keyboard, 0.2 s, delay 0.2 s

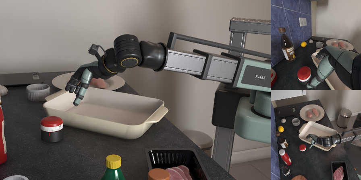R -172 347 979, -53 84 -14, -37 -8 93, 90, tips 15 -6 124, 21 99 126, 4 100 126, -12 100 121. Camera 492, 1 32 95, 100 -4 0

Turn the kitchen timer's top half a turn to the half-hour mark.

> x1
